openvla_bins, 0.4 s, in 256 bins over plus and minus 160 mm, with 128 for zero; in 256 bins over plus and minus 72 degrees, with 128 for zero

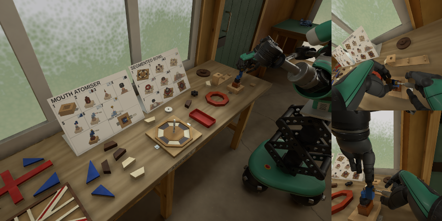R 568 -289 1408, -75 63 21, -57 -77 28, 15, tips 15 26 124, 15 68 126, 6 44 74, -10 40 66, -22 40 60. L 525 -288 1359, -1 78 63, 97 17 -19, 13, tips 16 -33 124, 24 -60 125, 7 -61 125, -10 -40 65, -21 -39 59. Base. Camera 789, 1 -78 -63

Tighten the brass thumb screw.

128 128 128 128 128 128 37 128 128 128 128 128 128 128 128 128 128 128 128 128 128 128 128 129 127 126 186 175 1 128 126 127 128 130 127 127 129 127 128 128 126 128 128 126 128 128 128
